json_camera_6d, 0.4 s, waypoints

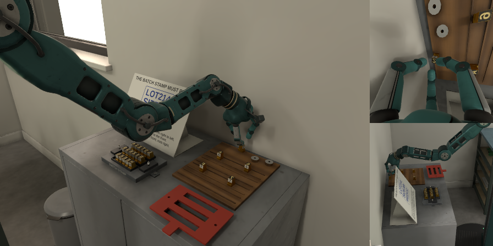R 197 49 954, 27 76 60, -95 31 3, 23, tips 0 -20 152, 18 10 153, -17 10 153. Base. Camera 1426, 0 -90 -43
{"arm": {"position": [0.197, 0.049, 0.954], "rotation": [0.165, 0.574, -0.802, -0.950, 0.311, 0.028], "gripper": 0.023, "thumb": [0.000, -0.020, 0.152], "index": [0.018, 0.010, 0.153], "middle": [-0.017, 0.010, 0.153]}, "base": [0.000, 0.000, 0.000]}

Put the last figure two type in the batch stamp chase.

{"arm": {"position": [0.198, 0.056, 0.959], "rotation": [0.166, 0.577, -0.800, -0.948, 0.316, 0.031], "gripper": 0.023, "thumb": [0.000, -0.020, 0.152], "index": [0.017, 0.010, 0.152], "middle": [-0.017, 0.010, 0.153]}, "base": [0.000, 0.000, 0.000]}
